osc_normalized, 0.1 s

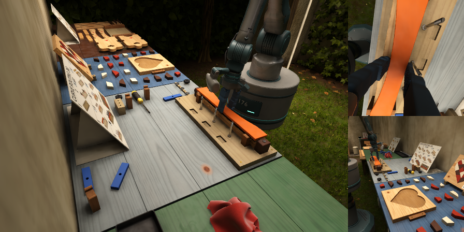R 418 -15 86, 14 -6 -99, 91 -38 15, 39. Base. Camera 1156 344 597, -62 -53 -58, -66 75 3

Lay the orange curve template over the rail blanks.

[0.006, 0.002, -0.016, 0.000, 0.000, 0.000, 0.34, 0.000, 0.000, 0.000]
